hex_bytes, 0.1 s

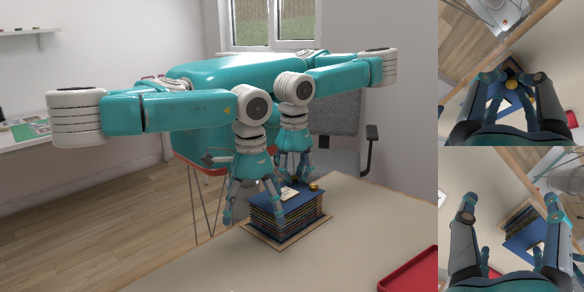R 44 359 582, 0 100 0, 78 0 62, 126, tips 0 -73 123, 72 0 123, 0 73 123, -72 0 123. L 152 360 701, 0 100 -1, 73 0 68, 22, tips 0 18 123, 18 0 123, 0 -17 124, -18 0 123. Base. Camera 1308, -3 36 93, 100 8 0

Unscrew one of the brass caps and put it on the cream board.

8008008008008008000008008008008008008008008008008008008008067FD8017F980272AE1F8008097E67FC8007E68008077E68048007E6800800800
